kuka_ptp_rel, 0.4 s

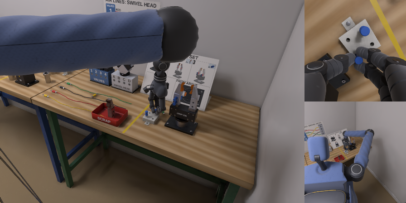R joints 96 27 -112 88 -69 6 71, 840 -133 58, 1 3 -100, 17 98 3, 0, tips 0 -10 176, 15 10 178, -15 8 178. Torso joints 793. Base. Camera 280 -813 673, 51 67 -54, 81 -58 5

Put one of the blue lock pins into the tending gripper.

PTP_REL {A1 1.21, A2 0.20, A3 0.06, A4 0.74, A5 -0.58, A6 0.78, A7 0.46}
